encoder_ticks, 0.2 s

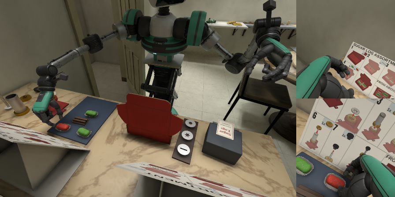R joints 82 34 -69 42 83 -50 2, 729 -292 59, -3 21 -98, 100 7 -1, 16, tips 15 25 124, 15 68 125, 6 43 74, -10 40 66, -21 39 60. L joints 14 54 33 120 55 -78 74, 517 429 312, 61 -50 -61, -64 -77 -1, 34, tips 15 -22 124, 24 -71 126, 6 -71 125, -10 -40 66, -21 -39 60. Torso joints 223. Base. Camera 994 242 512, -75 -27 -61, -34 94 0
2976,2436,1264,2528,2998,1477,2070,16,15,25,124,15,68,125,6,43,74,-10,40,66,-21,39,60,2210,2659,2422,3409,2672,1164,2896,34,15,-22,124,24,-71,126,6,-71,125,-10,-40,66,-21,-39,60,223,0,0,2048

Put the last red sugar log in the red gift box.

2974,2427,1265,2512,2997,1482,2060,16,15,25,124,15,68,125,6,43,74,-10,40,65,-22,39,59,2210,2658,2421,3409,2672,1164,2895,35,15,-22,124,24,-71,126,6,-71,125,-10,-40,65,-21,-39,59,223,0,0,2048
